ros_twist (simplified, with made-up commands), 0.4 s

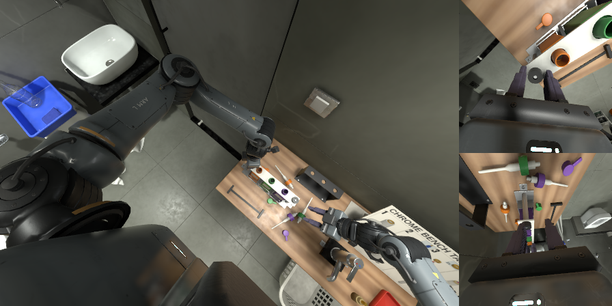R 403 -220 1072, -9 56 -82, -99 -16 0, 39. L 427 102 1034, 0 0 -100, -75 -66 0, 37. Base. Camera 200 34 1815, 24 21 -95, 66 -76 0

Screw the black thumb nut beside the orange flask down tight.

right_twist: {linear: {x: 0.000, y: 0.000, z: 0.000}, angular: {x: 0.00, y: 0.00, z: 0.00}}
right_gripper: {position: 0.039}
left_twist: {linear: {x: 0.000, y: 0.000, z: 0.000}, angular: {x: 0.02, y: 0.01, z: 1.93}}
left_gripper: {position: 0.037}
cmd_vel: {linear: {x: 0.000, y: 0.000}, angular: {z: 0.000}}
